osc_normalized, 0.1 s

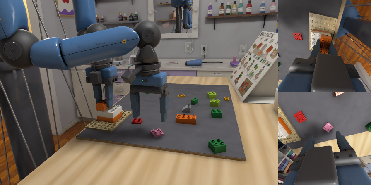R 412 -68 74, 0 0 -100, 99 -11 0, 75. L 230 0 76, 0 0 -100, -100 7 0, 30. Base. Camera 576 -623 321, -32 90 -29, 95 32 -5

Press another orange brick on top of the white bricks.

[0.000, 0.000, 0.000, 0.000, 0.000, 0.000, -0.60, 0.000, 0.000, -0.030, 0.000, 0.000, 0.000, 1.00, 0.000, 0.000, 0.000]
